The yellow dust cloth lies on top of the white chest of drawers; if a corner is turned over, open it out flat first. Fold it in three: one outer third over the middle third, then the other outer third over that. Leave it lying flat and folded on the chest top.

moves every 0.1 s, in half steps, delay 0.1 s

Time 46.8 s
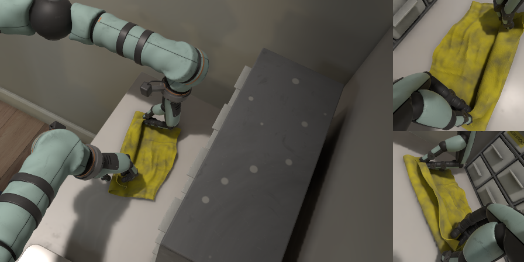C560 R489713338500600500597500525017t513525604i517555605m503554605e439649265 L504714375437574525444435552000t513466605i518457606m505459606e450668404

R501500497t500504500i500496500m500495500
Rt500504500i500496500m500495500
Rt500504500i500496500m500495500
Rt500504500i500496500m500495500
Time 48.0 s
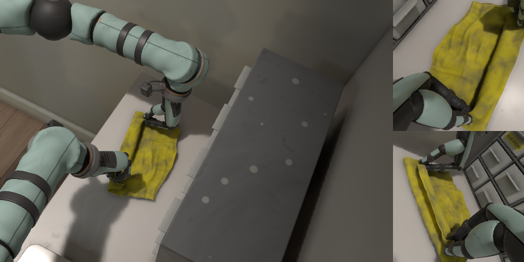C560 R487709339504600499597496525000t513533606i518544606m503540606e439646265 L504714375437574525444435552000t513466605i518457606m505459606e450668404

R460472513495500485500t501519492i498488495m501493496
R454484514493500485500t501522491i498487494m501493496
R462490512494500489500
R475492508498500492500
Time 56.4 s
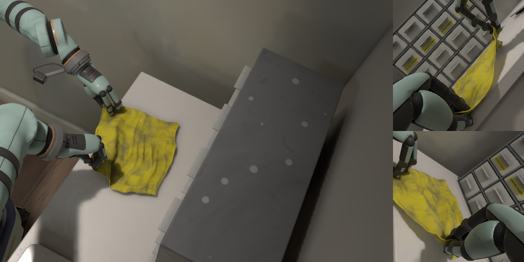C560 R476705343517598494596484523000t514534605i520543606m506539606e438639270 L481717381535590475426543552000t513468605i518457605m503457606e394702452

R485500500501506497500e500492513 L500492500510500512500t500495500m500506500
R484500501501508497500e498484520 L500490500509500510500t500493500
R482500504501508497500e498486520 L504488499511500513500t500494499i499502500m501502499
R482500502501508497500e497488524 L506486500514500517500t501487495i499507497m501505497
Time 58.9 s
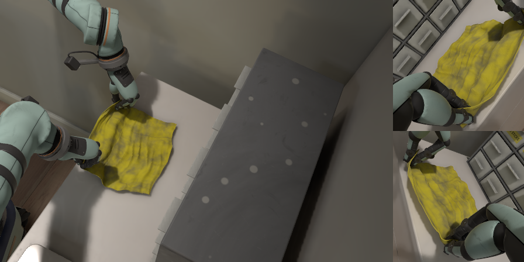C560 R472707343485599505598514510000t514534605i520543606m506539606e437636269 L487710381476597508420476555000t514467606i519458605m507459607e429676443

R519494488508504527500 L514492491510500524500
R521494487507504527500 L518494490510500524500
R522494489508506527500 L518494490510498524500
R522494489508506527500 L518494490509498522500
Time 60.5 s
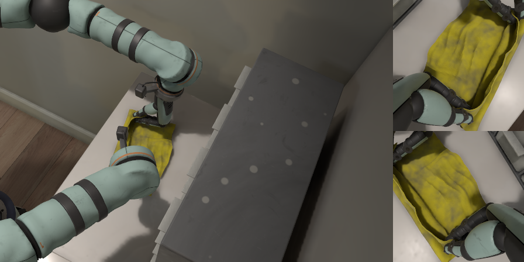C560 R489714336436573521576564509000t514534605i520543606m506539606e440655279 L498714376432570523444430544000t514466606i519458605m502461606e449668410

hold
R495496497
hold
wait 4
R499494498497498499500 L497496499501496502500
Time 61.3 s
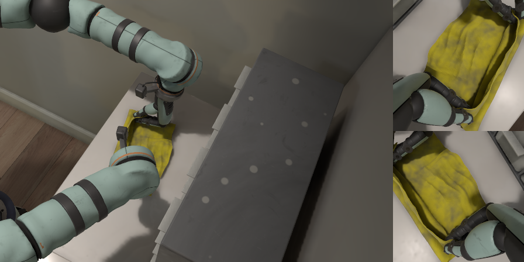C560 R489714335436574521576564509000t514534605i520543606m506539606e440655279 L498714376432569523444430544000t514466606i519458605m502461606e449668409

R505490496494498495500 L498496501501494502500
R508490498494496494500 L498496501499492503500
R510492499493496492500 L500496500499492504500
R514494498493498490500 L499496498501492504500
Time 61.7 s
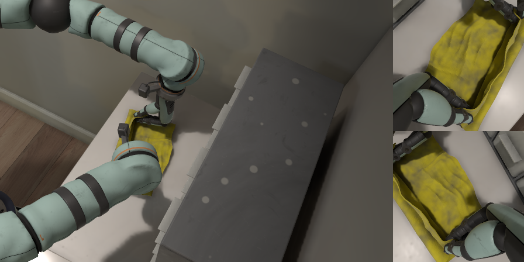C560 R492713335439578516579561507000t514534605i520543606m506539606e440654283 L499714376428567518443429541000t514466606i519458605m502461606e450668408

R515498495494498489500 L499496498503492503500
R513502496497498490500 L499498498505494503500
R509504495498500492500
R503502497 L497498499
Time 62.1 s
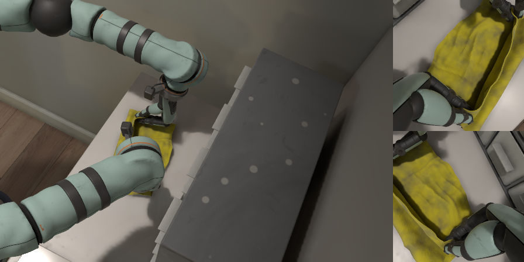C560 R496714335444581513582556507000t514534605i520543606m506539606e439654286 L500714376427566517443427537000t514466606i519458605m502461606e450667405

L496496499502500499500
hold
hold
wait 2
R492496496
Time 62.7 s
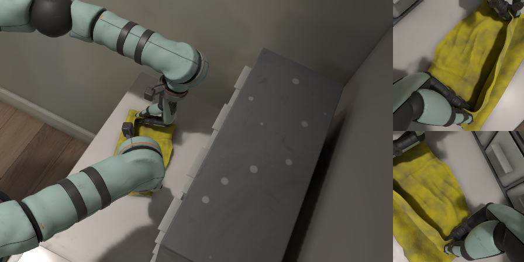C560 R496714335444582513583556506000t514534605i520543606m506539606e439654286 L500714376427566518443427537000t514466606i519458605m502461606e450667405

L495496497
hold
hold
hold
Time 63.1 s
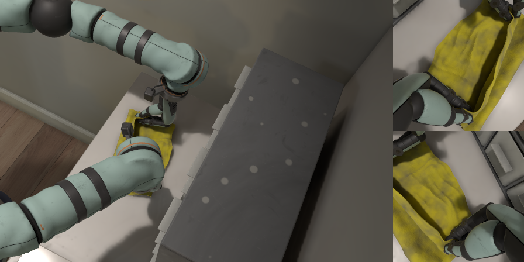C560 R496714335444582513583556506000t514534605i520543606m506539606e439654286 L500714376427566518443427537000t514466606i519458605m502461606e451667405

L491494499499500498500t501481493i497511495m502504497
L491494499499500496500t500493497i498501499m501496499
L496490499496500489500t499508498i500489500m501485499
L499488498494500481500t499513499i500486500m501482499
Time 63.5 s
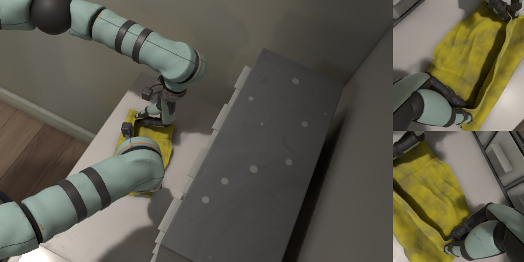C560 R496714335444582513583556506000t514534605i520543606m506539606e439654286 L499713376431571517438431538002t513468605i518453606m503453605e450668409

L502490493492502473500t500516499i500483500m501484500
L505490490488504468500t500510500i500491500m500492500
L508492487487506466500t500504500i500498499m500498500
L510496486487506466500
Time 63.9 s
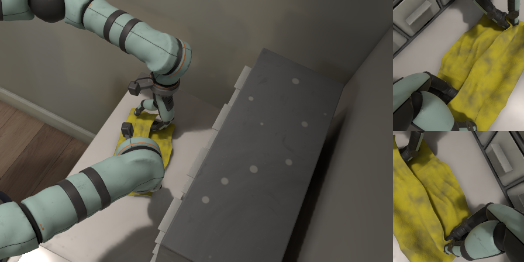C560 R496714335444582513583556506000t514534605i520543606m506539606e439654286 L502713373451586512426451546026t513480604i518441605m503441605e446670419

L510500486489506466500i500501500
L510502486489506466500e481536521
L508502487489506466500
L505502488489506466500
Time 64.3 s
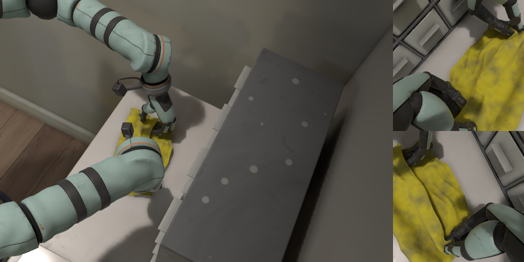C560 R496714335444582513583556506000t514534605i520543606m506539606e439654286 L505714371473596507419473552025t513480604i518442605m504442605e441677425

L503502489489506466500
L503502491491506465500
L504500492491508465500
L504498492492508467500
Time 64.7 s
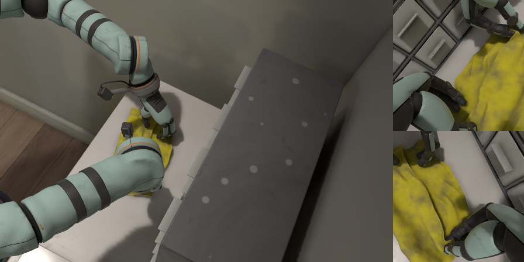C560 R496714335444582513583556506000t514534605i520543606m506539606e439654286 L508715369499600500418499557025t513480604i518442605m504442605e436683431

L507488496494504481500
L511474501495502497500
L519464509500500508500
L526456515504498511500
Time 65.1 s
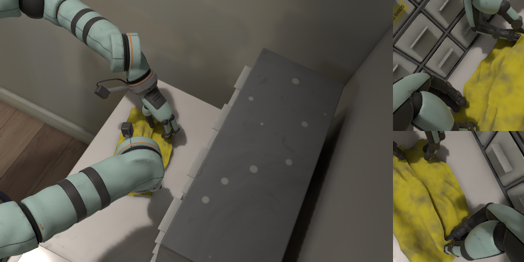C560 R496714335444582513583556506000t514534605i520543606m506539606e439654286 L511711369505600497419506559025t513480604i518442605m504442605e436683432

L521462514505498509500
L514474510504498505500
L506484505
hold
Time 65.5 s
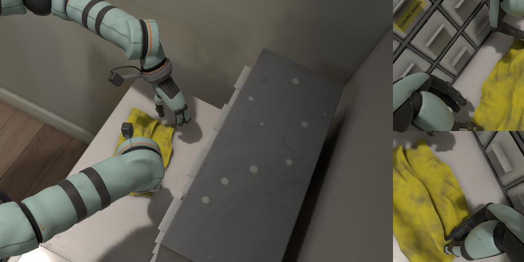C560 R496714335444582513583556506000t514534605i520543606m506539606e439654286 L515705372500600499418500558025t513480604i518442605m504442605e439678429

L497496499502500499500
hold
R495496497501500497500t500519492
R495496497501500496500t499511495i498494497m498500498
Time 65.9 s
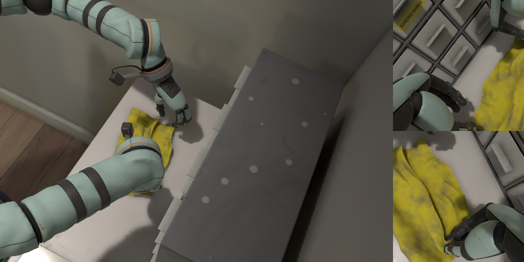C560 R496714335445582513583555506000t514534605i520543606m506539606e439654285 L515705372500600500418500558025t513480604i518442605m504442605e439678429

R495496497498500492500t499496499i499507500m498511500
R499492496495502483500t498485499i499515500m499517500
R499490496493502477500t499483500i499518500m499520500
R499490496493502479500i499512500
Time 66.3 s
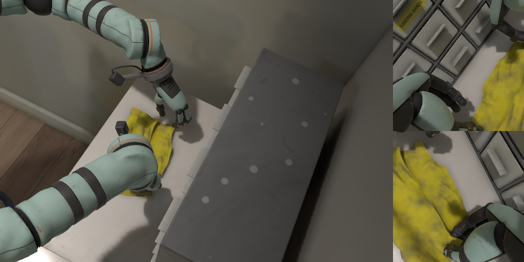C560 R497714334454588511589545504018t513524604i518556606m504554605e440651280 L515705372500600500418500558025t513480604i518442605m504442605e439678429

R501488497495504483500t500494500m500506500
R503486497493504479500
R505484494492504473500
R506478492493506471500i500499500
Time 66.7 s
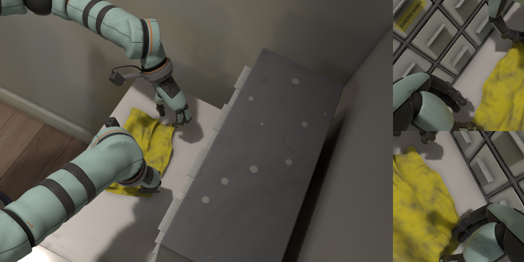C560 R499711334473596506596527498030t513518604i518561606m504560605e439646276 L515705372500600500418500558025t513480604i518442605m504442605e439678429

R505476490492508469500
R505476490492508469500
R505476488493506473500t500501500
R503480491493504479500
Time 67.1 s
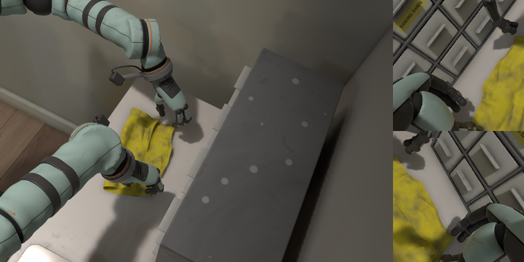C560 R501706331495600502600505492029t513518604i518560606m504560605e438639274 L515705372500600500418500558025t513480604i518442605m504442605e439678429

R502486493495504485500
R501492496
R499496496499502498500
hold
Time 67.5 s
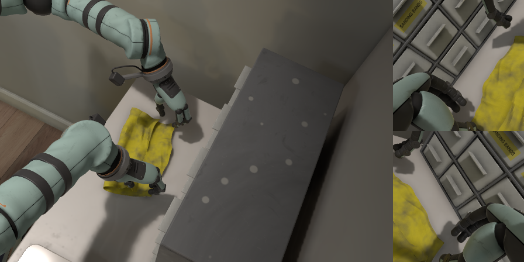C560 R502706331500600500600500490028t513519604i518560606m504560605e438637274 L515705372500600500418500558025t513480604i518442605m504442605e439678429

hold
hold
R497496499
hold
R500496500
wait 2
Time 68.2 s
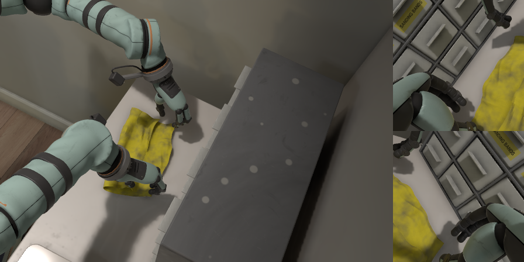C560 R502705331500600500600500490028t513519604i518560606m504560605e438637274 L515705372500600500418500558025t513480604i518442605m504442605e439678429

hold
R492500500500498500500t500494500i500506500m500506500 L489498499500496500500t500506500i500494500m500494500
R487502506t500489500i500511500m500511500 L482500502500492500500t500511500i500489500m500489500
R482504510499498498500t500487500i500513500m500512500 L477502505500488500500t500514500i500486500m500486500
R477506514499496498500 L473504507500486500500
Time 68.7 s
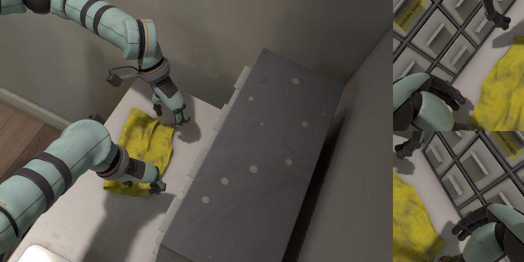C560 R500707332500600500600500492047t513510605i518570606m504569605e438637275 L512706373500600500415500553044t513489605i518432606m504432605e437678432

R479510513500496500500m500504500 L470502505500486500500
R482516510 L470504505500484500500t500503500
R487522504500498500500 L474512504500486500500
R492524500 L478522505500490500500
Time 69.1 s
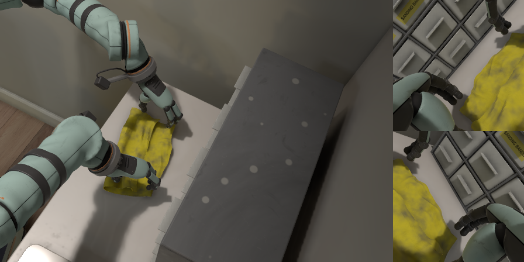C560 R497710335500600500600500493055t513505604i518574606m504573605e438638276 L507708374501600500410501544055t513495605i518427606m504427605e434679436

R496524499 L486530502
R496522499 L492534500
R496518499 L493526498
R497510497 L495516497
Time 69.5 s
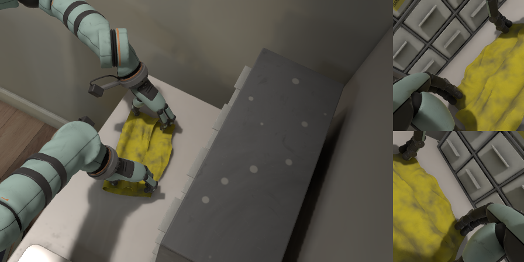C560 R497716335500600500600500494056t513505604i518574606m504573605e439642276 L504715375500600500409500541056t513495605i518427605m504427605e432683437

R497504497 L497506499
L497502499
R497502499
Lt501500500
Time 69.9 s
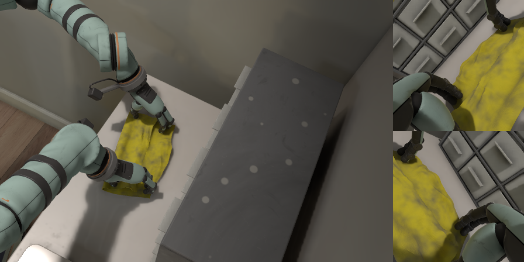C560 R496716335500600500600500494055t513505604i518574606m504574605e439642276 L504716375500600500409500541056t512495604i518427605m504427605e432683437

Rt500497500i500502500m500503500 Lt501503500i500497500m500497500
R496502499t500490500i500508500m500510500 L496502499t501509500i500491500m500490500
R491502499t500485499i500509500m500515500 L492502502t501514499i500491500m500485500
R491502499t500484498i500508500m500515500 L492502502t502514499i500492500m500485500
R491502499501500497500t500486496i500505499m500513499 L492502502499500498500t501511498m500487499
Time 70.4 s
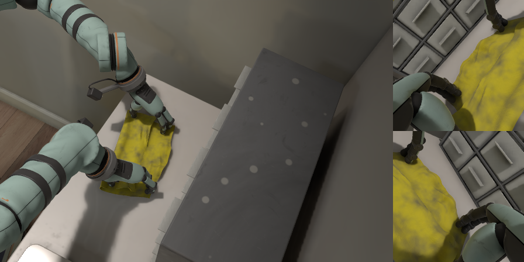C560 R495716335500600500600500494073t513497605i518582606m504583605e439642276 L503716375500600500409500541072t513504605i518418606m504419605e431683438

R491502499 L494502502t501506498
R493502498 L494502502t500503499
R491500499t499499499m499502500 L492500502t499495502i499501501m500502501
R491500497t499503501m499499500 L492500502499500498500t499487503i499505501m500507501
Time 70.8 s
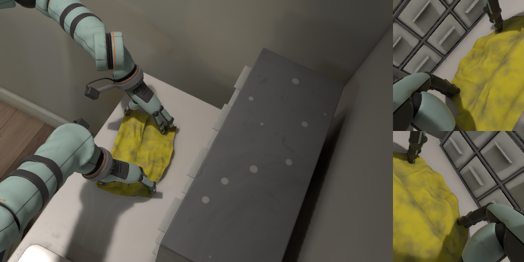C560 R494717335502600500600498494080t513487601i518585606m504592604e439641276 L502717376501600500409501541081t514510603i518415606m504409604e430683439

R493500498500500500500t500506502m500497500 Lt499482503i499509502m500509501
Rt500507502m500496500 Lt500478503i500510502m500509501
Rt500508503i500502499m500495501 Lt500482502
Rt500509503i500503498 Lt500490501i500500499m500502500
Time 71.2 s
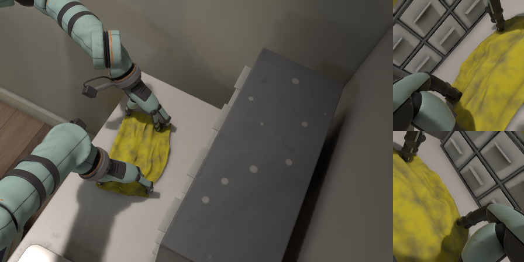C560 R493717335502600500600498494080t513491603i518583606m503589605e439641276 L501716376501600499409501541063t513498606i517426608m504419606e430683439

Rt500509502i500504498 Lt500497500i500496499m500499500
Ri500504497m500498500 Lt500501500i500494499
Ri500503499 Lt500503499i500493498m500498499
Rt500505501m501498500 Lt500504499i500493498m500498499
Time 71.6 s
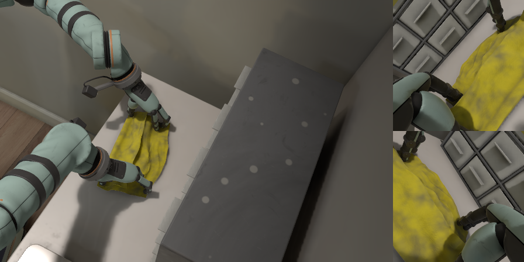C560 R493716335501600500600499494078t513495604i518585605m503586605e439641276 L501716376501600500409501541062t512496606i517424608m504419606e430683439

Rt500503500 L498506501t501505499i500494498
Ri500499500 Li500495498
hold
Lt501503499m500499500
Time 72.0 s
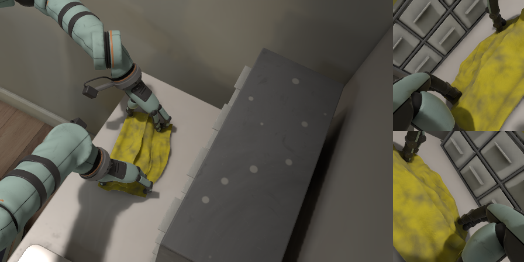C560 R493716335501600500600499494077t513495604i518585605m504586605e439641276 L501716376501600500409501541068t512499605i517422607m504417605e430683439

hold
Rm500499500
hold
Lm500501500
Rt501502500 Li501496498
Li501496498
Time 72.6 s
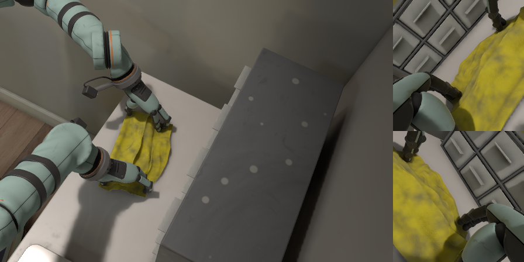C560 R493716335501600500600499494076t513497604i518585605m503585606e439641276 L501716376501600499409501541069t512501604i517421607m504417605e430683439

Rm499500500 Li500497498
Li500497498
Li500497498
Rt501501500m500500501 Li500497498
Li500497498
Li500497498
Li500497498
Rm500501500 Li500497498
Li500497498
Li500497498
Li501497498
Li501497498
Li500497498
Li500497498
Li500497498
Li500497498
Li500497498
Li500497498
Li500497498
Li500497498
Rm500500499 Li500497498
Li500497498
Li500497498
Li500497498
Li500496498
Li501496498
Li501497498
Li500497498
Li500497498
Li500497498
Li500497498
Li500497498
Li500497498
Li500497498
Li500497498
Li500497498
Li500497498
Li500497498
Li500497498
Li500497498
Li500497498
Li501497498
Li501497498
Li500497498
Li500497498
Li500497498
Rm500500501 Li500497498
Li500497498
Li500497498
Li500497498
Li500497498
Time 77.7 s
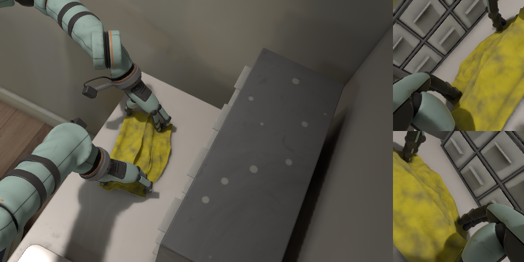C560 R493716335501600500600499494076t513497604i518585605m504586605e439641275 L501716376501600499409501541069t512501604i517421607m504417605e430683439

Li500497498
Li500497498
Li500497498
Li500497498
Li501497498
Li501497498
Li500497498
Li500497498
Rm501500500 Li500497498
Li500497498
Li500497498
Li500497498
Li500497498
Rm500499500 Li500497498
Li500497498
Li500497498
Rm499500500 Li500497498
Li500497498
Li501497498
Li501497498
Li500497498
Li500497498
Li500497498
Li500497498
Li500497498
Li500497498
Rt501501500 Li500497498
Li500497498
Li500497498
Li500497498
Rt502501500 Li500497498
Li500497498
Li500497498
Rm501500500 Li501497498
Li501497498
Li500497498
Li500497498
Rm500499500 Li500497498
Li500497498
Li500497498
Rm499500500 Li500497498
Li500497498
Li500497498
Li500497498
Li500497498
Rt502500500 Li500497498
Li500497498
Li501497498
Rm500500501 Li501497498
Li500496498
Li500496498
Rt502501500 Li500497498
Li500497498
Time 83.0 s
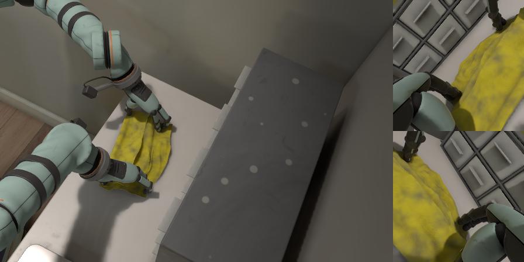C560 R493716335501600500600499494076t515497603i518585605m504586605e439641275 L501716376501600499409501541070t512501604i517421607m504417605e430683439

Li500497498
Li500497498
Rm501500500 Li500497498
Li500497498
Li500497498
Rm500500499 Li500497498
R499502498t500502502i500498501
R499490498t499512502i500492501m500494500 L500492500500500500500t501492501i500502499m500503500
R499476498t498515501i500487500m500489500 L500476500t501480501i500510500m500507501
R499470498500500500500t498510500m500487501 L501464497500500500500t501470498i500517499m500511500
R499474498t499507499i500491499m500488500 L503464495t501473496i500514497m500510499
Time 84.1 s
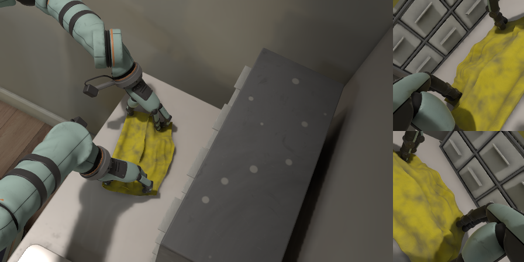C560 R494714335501600500600499494056t513508605i517575606m504578605e438638275 L502714376501600499409501541051t513490605i517430608m504422605e431681440

R503476497t500509499i500489500m500488500 L509468495500502500500t502477493i500515494m500513498
R507474496t500505500i500489501m500488500 L515472495501504502500t499507501i501501498m500512500
R505482496501500502500t500503500i500495500m500495500 L509484495501504502500
Rt500503500i500496500m500495500
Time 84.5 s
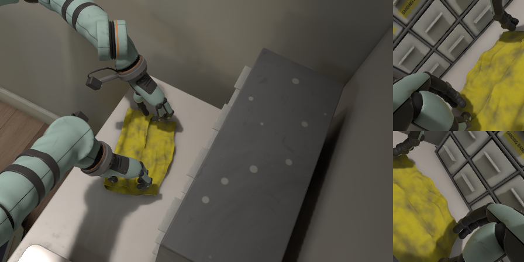C560 R495709335501600500600499494035t513515605i517563606m504563605e438636275 L505708375500600500410500543019t514472603i517443604m504437605e433678438

Ri500496499m500498499
Rt501514497i500489498m500495499 Lt500502500
Rt500501500i500499500m499500500 L499496498
R510500497502500499500t500499500 L509500495498498501500
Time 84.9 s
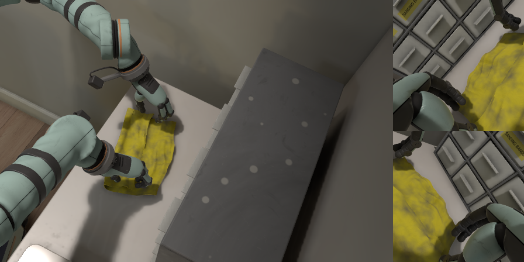C560 R495708335500600500600500494021t513523603i517555604m504559605e438636275 L505707375500600500410500544029t512482604i518440605m504439605e433678438

R524502497i500505501m500501501 L520504491498496501500
R537506497504500501500 L536508489496492501500
R546508498506500500500 L546512486494490502500
R541506496506500498500 L538510488496492501500
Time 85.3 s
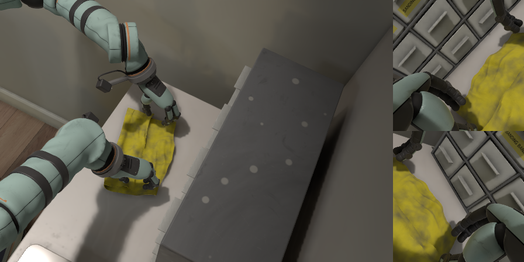C560 R502710335499600503600501494028t513519604i517560605m504560606e439641276 L511709373498600497408500540029t512482604i518440605m504439605e437680432

R526504496 L525504492498494501500
R512500498 L511500496
R502496499502500499500
R497496499502500499500
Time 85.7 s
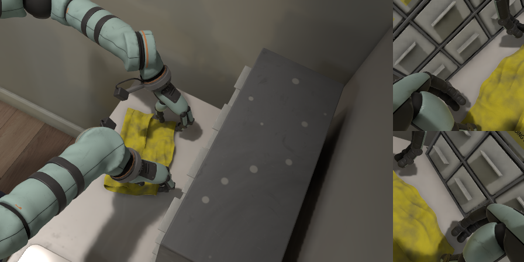C560 R508711335500600505600500494028t513519604i517560605m504560606e439644277 L516711372498600495407500536029t512482604i518440605m504439605e439680429

hold
hold
hold
L499496498
hold
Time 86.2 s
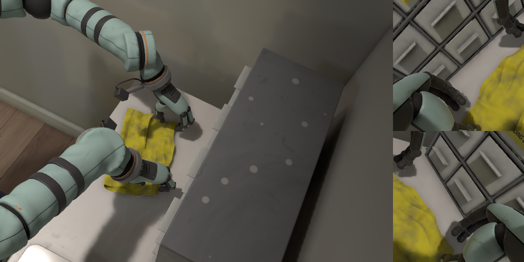C560 R508711335500600505600500494028t513519604i517560605m504560606e439644277 L516711372498600495407500536029t512482604i518440605m504439605e439680428

L499496498
hold
hold
R497504497 L498504501500498500500
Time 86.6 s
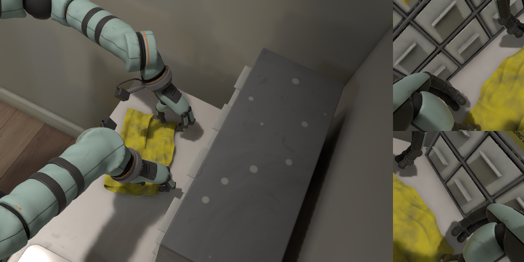C560 R508711335500600505600500494028t513519604i517560605m504560606e439644277 L517711372498600495407500536029t512482604i518440605m504439605e439680428

R499512496500502500500 L500512500500496500500
R501518496 L499518498500496500500
R501522497501502502500 L499520498501496502500
R499518498 L497518499
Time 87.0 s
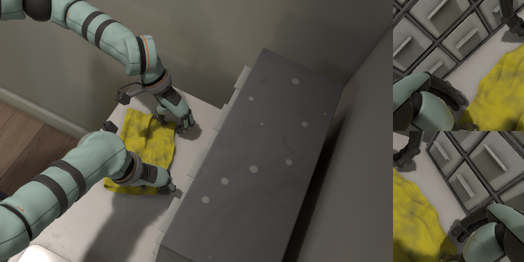C560 R508715334499600505600501493028t513519604i517560605m504560606e439647278 L517715372497600495406499534029t512482604i518440605m504439605e439682428

R497510499 L497512499
R497504497
R497504497501500502500
L497504499501500502500m500501501
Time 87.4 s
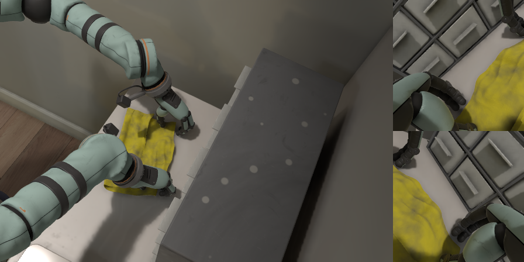C560 R508716334499600505600501493028t513519604i517560605m504560605e440648279 L517716372497600495406499533029t512481604i518440605m504439605e438682427

Rm499500500
hold
Lm499501501
R497504499500502500500t500502500i500497500m500499501 Lt500498500i500502500m500502500
R495504497499502496500t500504500i500495500m500496501 L496504499499500498500t500496500i500504500m500505500
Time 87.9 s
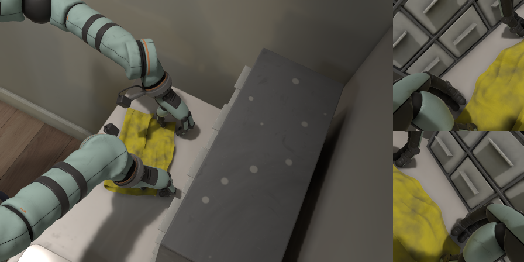C560 R508716334500600505600500492027t513519604i517559605m503560605e440648279 L517716372498600495406499533028t512481604i518441605m503440605e439682427

R493504498500500492500i500495500 L494504500498500494500t500496500i500504500
R491504499500500492500t500504500i500495500m500495500 L492504500498500494500t500496500i500504500m500504500
R491504499i500495500m500495500 L492504502t500496500i500504500m500504500
R493504498499500498500t500502501i500495500m500495500 L494506502i500504500m500504500
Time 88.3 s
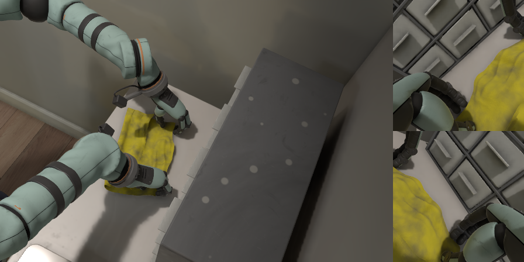C560 R507716334504600505600496492017t513524604i517553605m503555605e439647278 L516716372501600494406502533018t512476604i518446605m504445605e437683429

R493504498t500502501i500494500m500495500 L494506502499500498500t501498500i500505500m500504500
R491504499501500496500t500502501i500494500m500495500 L492504502t500498500i500505500m500504500
R491504499t499502501i500494500m500495500 L492504502499500498500t500498501i500505500m500505500
R492504500501500496500t499503501i500494500m500495500 L492504500499500496500i500506500m500505500
